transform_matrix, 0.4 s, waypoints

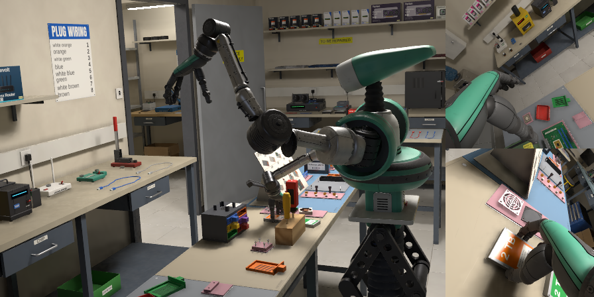R 499 -482 16, 1 0 -100, -7 -100 0, 64, tips 15 7 125, 24 86 126, 6 86 125, -10 41 59, -21 39 54. L 482 331 624, 0 0 -100, -100 1 0, 96, tips 15 12 123, 21 -106 124, 4 -106 125, -13 -107 122, -28 -104 102. Base. Camera -243 1771 763, 39 -90 -18, -92 -39 -6
right matrix: 0.997 -0.075 0.008 0.499 -0.075 -0.997 -0.003 -0.482 0.008 0.002 -1.000 0.016; gripper: 0.064; thumb: 0.015 0.007 0.125; index: 0.024 0.086 0.126; middle: 0.006 0.086 0.125; ring: -0.010 0.041 0.059; little: -0.021 0.039 0.054
left matrix: -0.009 -1.000 -0.001 0.482 -1.000 0.009 -0.005 0.331 0.005 0.001 -1.000 0.624; gripper: 0.096; thumb: 0.015 0.012 0.123; index: 0.021 -0.106 0.124; middle: 0.004 -0.106 0.125; ring: -0.013 -0.107 0.122; little: -0.028 -0.104 0.102
base: 0.000 0.000 0.000

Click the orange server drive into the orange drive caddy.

right matrix: 0.997 -0.075 0.007 0.499 -0.075 -0.997 -0.004 -0.482 0.007 0.003 -1.000 0.032; gripper: 0.049; thumb: 0.018 0.047 0.117; index: 0.022 0.065 0.123; middle: 0.006 0.066 0.121; ring: -0.010 0.042 0.057; little: -0.021 0.041 0.052
